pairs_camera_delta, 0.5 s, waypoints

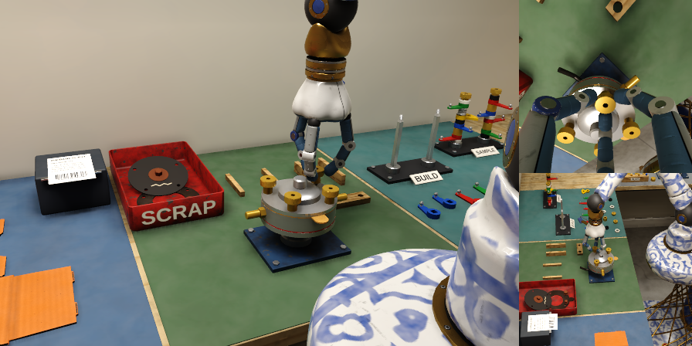R 93 -8 758, -3 91 42, 60 35 -72, 24, tips 0 -20 147, 18 10 146, -18 10 147. Base. Camera 429, 3 -91 -42

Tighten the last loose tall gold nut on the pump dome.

position x=+0 y=+0 z=+0 rotation rx=-0.1 ry=+0.6 rz=+0.6 grip=+8 thumb thumb_x=+0 thumb_y=-3 thumb_z=+0 index index_x=+3 index_y=+2 index_z=+0 middle middle_x=-3 middle_y=+2 middle_z=+0 | base forward=+0 left=+0 turn_left=+0.0
